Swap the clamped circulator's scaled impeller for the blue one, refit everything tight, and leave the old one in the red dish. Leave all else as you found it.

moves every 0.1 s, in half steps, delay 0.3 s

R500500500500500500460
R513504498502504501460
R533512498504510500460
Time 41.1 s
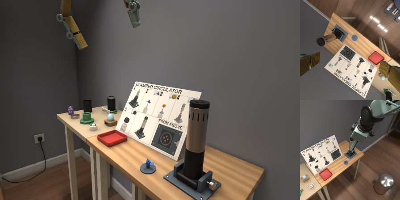C514 R471486379538590520410530533176e358336318

R561522498506518501460
R584530498508526502460
R601536493511532501460
R608540493512534500462
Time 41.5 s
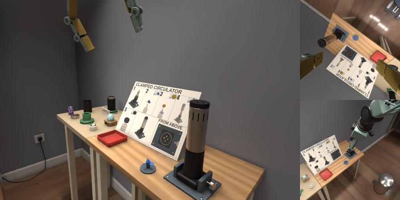C514 R476488379538590520412529538156e361336319

R609540491511532497500
R612540493511532497500
R608538493511532497500
R601536493511530497500
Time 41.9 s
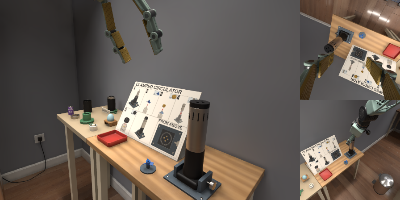C514 R496496378539590519422522558099e379340326

R583528492509524496500
R561522494506516494500
R534510497503510495500
hold
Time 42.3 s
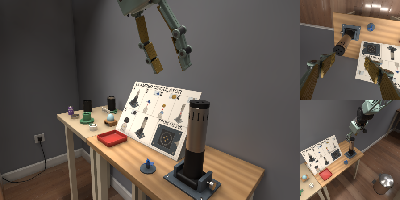C514 R518504377542589517436516575097e400346332

hold
R498500499
R500502500501500498481
R508508498499502506500
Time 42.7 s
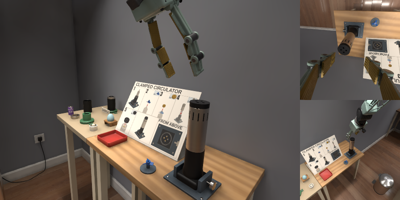C514 R524506376544588516441515579097e407349334

R521516496495506518500
R533526494491508527500
R538534494492510534500
R539534492491512536500
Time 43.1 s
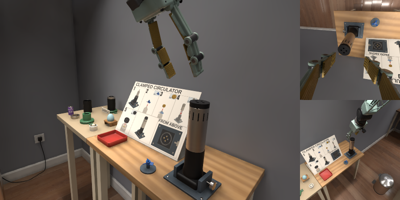C514 R524506376544589516441515579094e408349334

R541536493488512537500
R538544494489510535500
R535556495489510531500
R527570497493508521500
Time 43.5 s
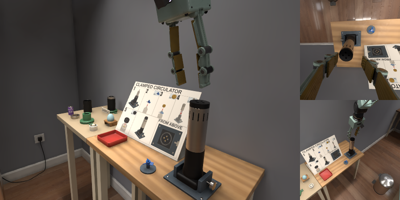C514 R533513374520598507445505583078e423358338

R513578501497504510500
R501572498
R498562499
R500548500
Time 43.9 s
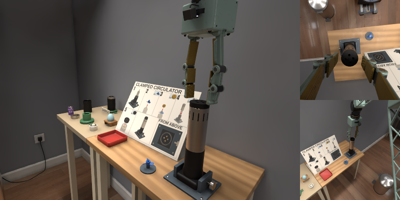C514 R539525373500600500450500586078e444373343

R500538500
R500522500
R500510500
hold
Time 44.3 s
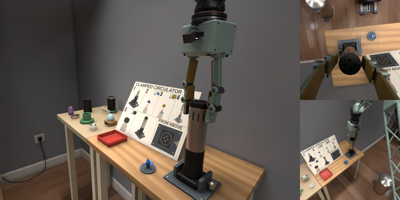C514 R539537373500600500450500586078e451379345

R498500499500500500460
R500500500500500500460
R500500500500500500460
R500500500500500500460
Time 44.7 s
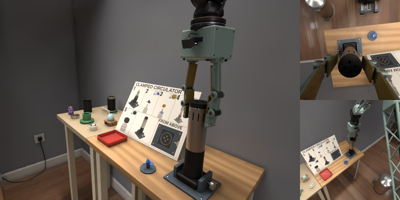C514 R539540373500600500450500586078e452380345

R500500500500500500460
R500500500500500500490
R500500500500500500490
R500500500500500500490
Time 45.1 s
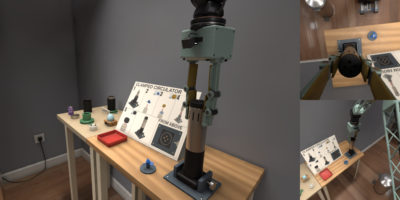C514 R539540373500600500450500586056e452380345

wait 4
R500500500500466500500
R500498500500432500500
R500498500500416500500
R500498500500414500500
R500498500500414500500
R500498500500416500500
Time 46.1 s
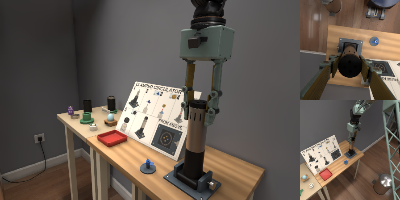C514 R539539373500600500426500567056e452380345

R500498500500416500500
R500498500500416500500
R500498500500416500500
R500498500500416500500
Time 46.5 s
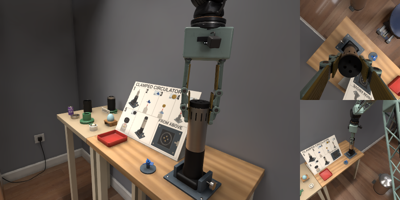C514 R539539373500600500401500511056e452380345

R500498500500416500500
R500498500500416500500
R500498500500416500500
R500498500500416500500
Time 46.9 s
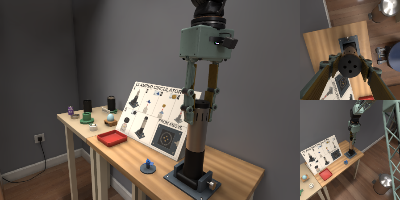C514 R539539373500600500413500451056e452380345

R500498500501416498500
R500498500501416498500
R500498500500416500500
R500498500500416500500
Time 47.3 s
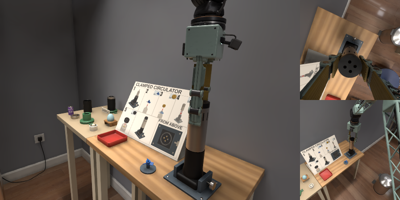C514 R539539373500600500458500409056e452380345

R500498500500416500500
R500498500500416500500
R500498500500416500500
R500498500500416500500
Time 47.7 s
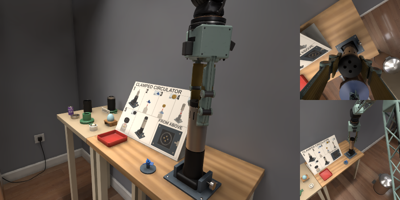C514 R539539373500600500518500402056e452380345

R500498500500416500500
R500498500500416500500
R500498500500418500500
R500498500500418500500
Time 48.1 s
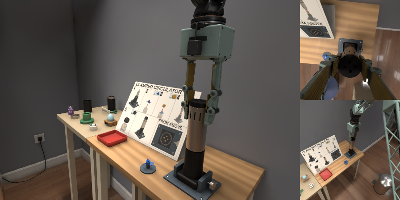C514 R539539373500600500566500425056e452379345

R500498500500416500500
R499498502500416500500
R499498502500416500500
R500498500500416500500
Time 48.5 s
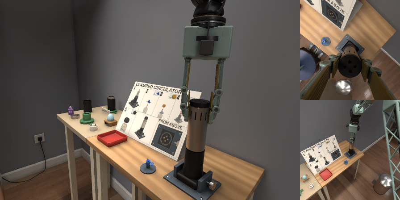C514 R539539373500600500599500484056e452379345

R500498500500416500500
R500498500500416500500
R499498502500416500500
R499498502500416500500
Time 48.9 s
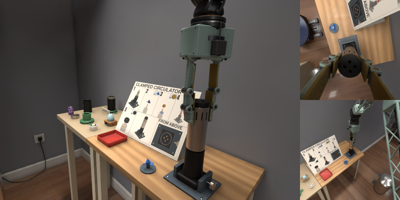C514 R539539373500600500589500545056e452379345

R499498502500416500500
R500498500500416500500
R500498500500416500500
R500498500500426500511
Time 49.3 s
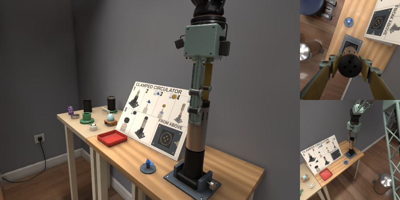C514 R539539373500600500553500585056e452379345

R499498502500458500500
R499498502500486500500
hold
hold
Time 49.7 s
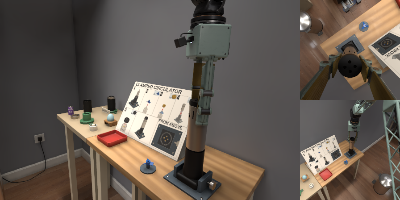C514 R539539373500600500497500600056e452379345

hold
R501500498500512500500
R501500498500542500500
R500500500500570500500
R500500500500582500500
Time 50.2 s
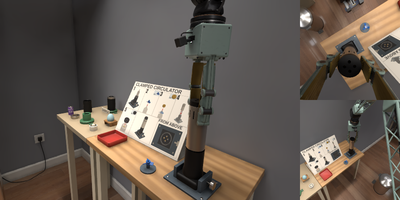C514 R539538373500600500491500600067e451379345

R500500500500584500500
R500500500500584500500
R500500500500574500460
R500500500500542500460
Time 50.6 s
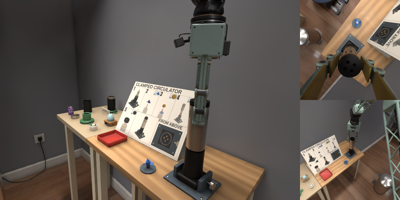C514 R539538373500600500533500594067e451379345

R500500500500512500460
R500500500500500500500
R500500500500500500490
R500500500500500500490
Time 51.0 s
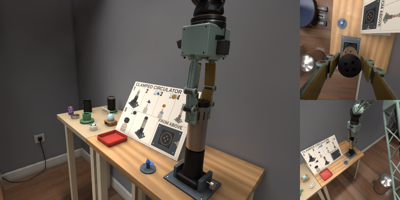C514 R539538373500600500574500567067e452379345

R500500500500492500490
R500500500500468500500
R500500500500448500500
R500498500500438500500
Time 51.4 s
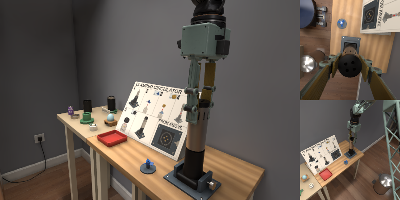C514 R539538373500600500574500567057e451379345

R500498500500438500500
R500498500500438500500
R500496500500438500500
R500496500500438500500
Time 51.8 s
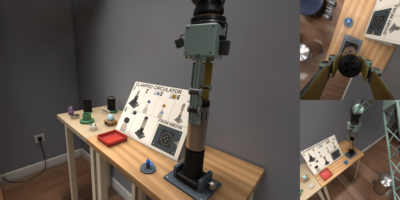C514 R539538373500600500554500584057e451379345

R500496500500446500500
R500498500500468500500
R500496500
hold
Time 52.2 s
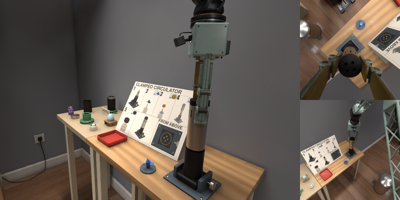C514 R539538373500600500505500600057e451379345

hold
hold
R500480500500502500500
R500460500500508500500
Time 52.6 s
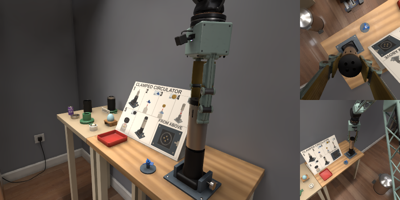C514 R539537373500600500491500600057e451379345

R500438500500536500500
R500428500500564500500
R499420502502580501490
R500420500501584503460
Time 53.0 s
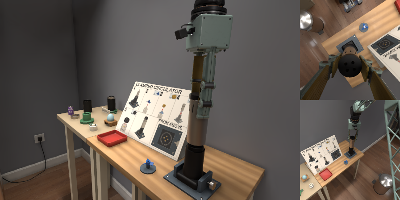C514 R539532373500600500496500600058e449377345

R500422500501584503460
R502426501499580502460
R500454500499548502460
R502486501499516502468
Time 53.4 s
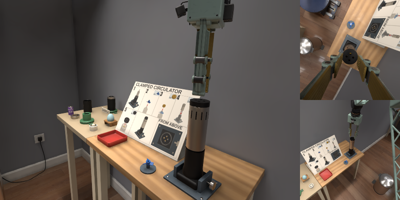C514 R539515373501600500552499586048e442371342

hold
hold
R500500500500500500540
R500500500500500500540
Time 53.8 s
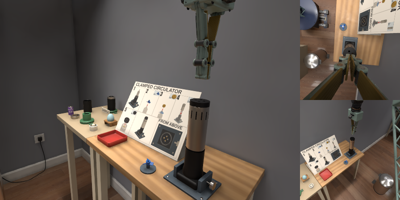C514 R539508373500600500575500566000e439368341

R500500500500500500540
R500500500500500500540
R500502500500500500540
R500500500500500500540
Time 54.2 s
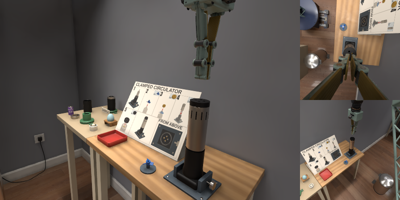C514 R539507373500600500575500567012e439368341

R500500500500500500530
hold
hold
hold
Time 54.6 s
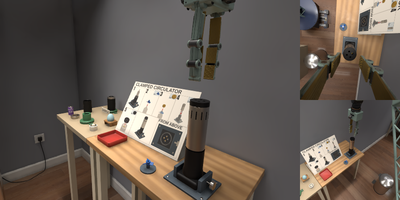C514 R539507373500600500575500566070e439368341

R500500500500498500500
R500512500500482500500
R498528499500462500500
R500544500500444500500
R498550499500434500500
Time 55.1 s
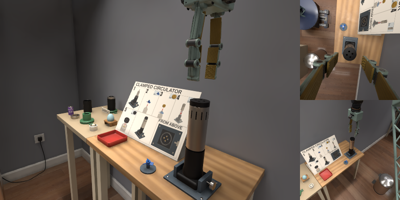C514 R539508373500600500574500568078e439368341

R500558500500446500500
R500566500500466500500
R500572500500484500500
R500568500
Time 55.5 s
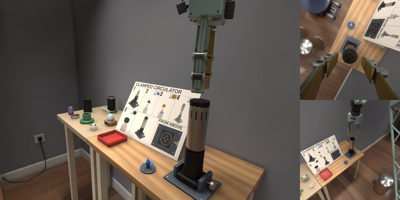C514 R539517373500600500540500592078e442371342

R500556500
R500546500
R498534499
R500524500501500498460
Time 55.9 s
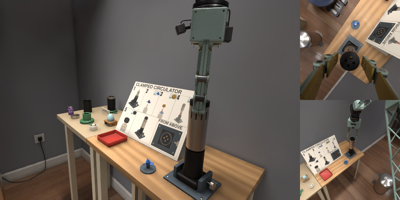C514 R539531373499600500530501595078e448376344

R500516500501500498460
R500506500501500498460
R500500500500500500460
R500498500500500500460
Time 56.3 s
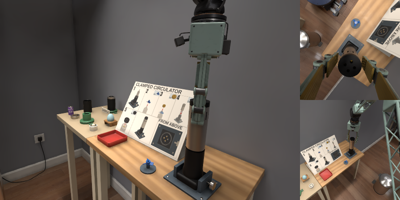C514 R539538373500600500530500595078e451379345

R500500500500500500490
R500500500500500500490
R500498500500482500490
R500496500500460500500
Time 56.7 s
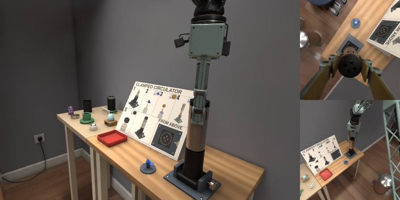C514 R539538373500600500530500595056e452379345

R500494500500448500500
R500494500500444500490
R500494500500458500490
R500496500500480500490
hold
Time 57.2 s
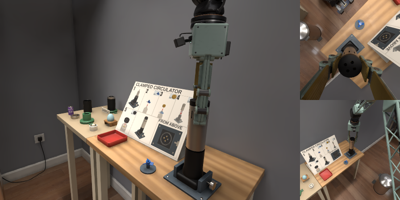C514 R539538373500600500509500600058e452379345

hold
hold
hold
hold
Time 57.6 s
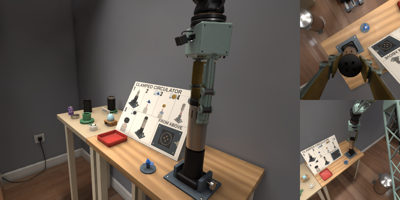C514 R539538373500600500490500600057e451379345

R500480500500502500500
R500458500500510500500
R500436500500536500500
R500428500500564500500
R500420500500580500500
R500420500500584500500
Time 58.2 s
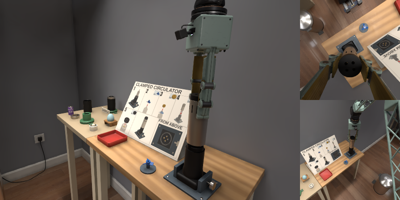C514 R539534373500600500493500600056e450377345

R500420500499584502500
R502422501499582502500
R505424503502582501500
R515432506503582499500
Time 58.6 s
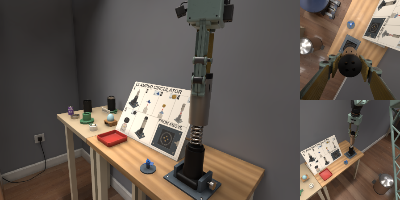C514 R539516373501600500552499585056e442371342

R535452515504582498500
R558472524504580493500
R576494532506578490500
R586506535511576485500
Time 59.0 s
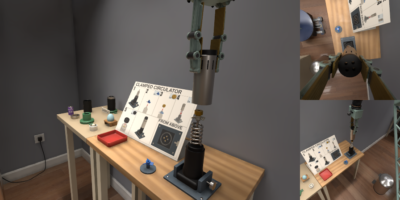C514 R541500374502600501591498540056e437367341

R583524536512576486500
R572540532513578489500
R555566525511580493500
R537588516511582497500
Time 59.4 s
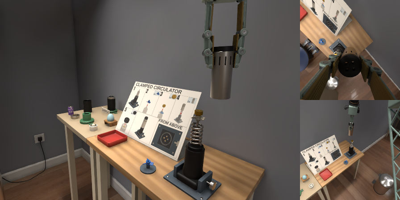C514 R554499379507600502599493491056e443372343

R518610508511582501500
R505622503508580507500
R500630500507580508500
R498632499504580509500
